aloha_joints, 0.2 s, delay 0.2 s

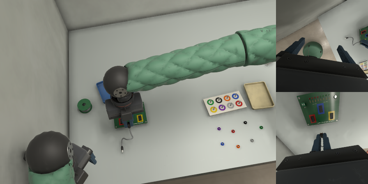R joints 50 49 -66 93 72 -83 -94, 764 -319 72, -8 11 -99, -73 -68 -2, 9. L joints 43 8 -47 94 38 -115 54, 754 -76 184, 0 0 -100, 0 -100 0, 110. Torso joints 839. Camera 477 -31 883, 33 -43 -84, -86 -50 -9
[0.745, 0.136, -0.821, 1.633, 0.669, -2.014, 0.946, 1.00, 0.869, 0.861, -1.147, 1.631, 1.253, -1.445, -1.636, 0.08, 0.839]

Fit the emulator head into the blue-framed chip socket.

[0.745, 0.136, -0.821, 1.633, 0.670, -2.014, 0.945, 1.00, 0.856, 0.824, -1.034, 1.321, 1.615, -1.525, -1.885, 0.00, 0.839]
